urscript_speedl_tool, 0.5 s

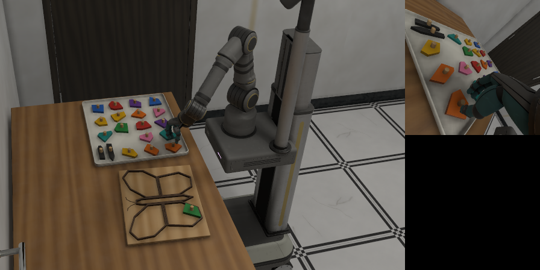R -34 1201 1627, 0 100 0, -62 0 78, 26, tips 13 20 105, 20 59 106, 5 59 106. Base. Camera 2053, 4 59 81, 100 -6 0

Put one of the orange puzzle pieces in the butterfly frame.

speedl(in_tool([0.000, 0.002, 0.034, 0.00, 0.00, 0.01]), a=5)
rq_move(217)
set_thumb([0.000, 0.016, 0.000])
set_index([0.000, -0.015, 0.000])
set_middle([0.001, -0.013, -0.001])
set_base([0.000, 0.000, 0.000])
